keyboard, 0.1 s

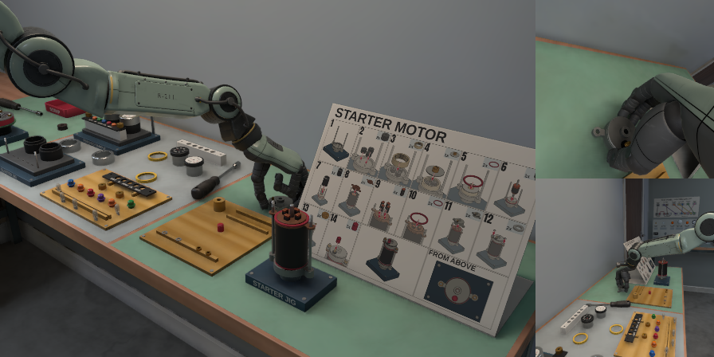R 23 561 1079, 0 100 0, 100 0 7, 48, tips 19 22 149, 31 89 150, 8 89 150, -14 51 68. Base. Camera 580, 0 42 91, 100 1 0

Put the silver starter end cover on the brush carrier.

> r10 x15
